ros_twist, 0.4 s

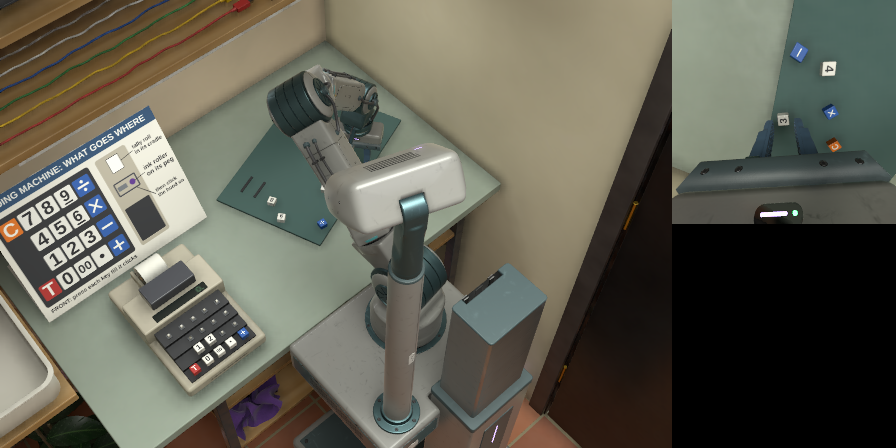R 458 -218 49, 0 0 -100, 78 63 0, 29. Base. Camera -530 623 1674, 45 -35 -82, -65 -76 -3

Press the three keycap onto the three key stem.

twist: {linear: {x: 0.001, y: -0.003, z: -0.014}, angular: {x: 0.00, y: 0.00, z: 0.00}}
gripper: {position: 0.029}
cmd_vel: {linear: {x: 0.000, y: 0.000}, angular: {z: 0.000}}
